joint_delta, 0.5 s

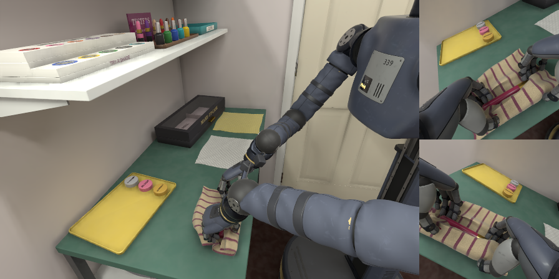R joints 31 2 -59 91 1 -82 77, 503 91 484, -2 27 -96, 98 -19 -8, 43, tips 16 15 124, 21 72 125, 4 74 125, -13 74 121, -28 69 109. L joints 68 52 -95 93 73 -40 36, 533 202 487, -26 -20 -95, -94 28 20, 36, tips 15 -22 124, 21 -72 125, 4 -72 125, -13 -67 122, -28 -69 109. Torso joints 730. Base. Camera 524 623 1021, 8 -86 -50, -100 -6 -6

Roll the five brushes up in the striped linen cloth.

R512493511509518464486507t499500500i500507500m500506500r500505500l500513500 L515508505517499477507514t500507500i500493500m500493500r500488500l501488500 B500500500
